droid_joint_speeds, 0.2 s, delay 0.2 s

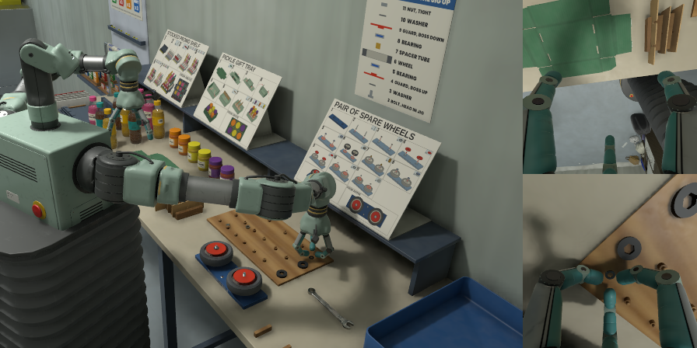R joints 80 62 -98 69 -113 86 76, 505 -521 14, -1 0 -100, 6 100 0, 22, tips 0 -19 132, 16 9 132, -16 9 132. L joints 108 40 -95 104 -113 114 -63, 478 192 250, 0 0 -100, 0 -100 0, 142, tips 0 82 147, 71 -41 147, -71 -41 147. Torso joints 411. Base. Camera -640 -1026 923, 76 46 -46, 54 -84 4

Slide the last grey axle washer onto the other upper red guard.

[-0.04, -0.02, 0.01, -0.03, 0.01, -0.03, 0.00, 0.85, 0.000, 0.000, 0.000, 0.000, 0.000, 0.000, 0.000, 0.000, 0.000, 0.00, 0.00, 0.00, 0.00, 0.00, 0.00, 0.00, 0.00, 0.000, 0.000, 0.000, 0.000, 0.000, 0.000, 0.000, 0.000, 0.000, 0.000, 0.000, 0.000, 0.00]
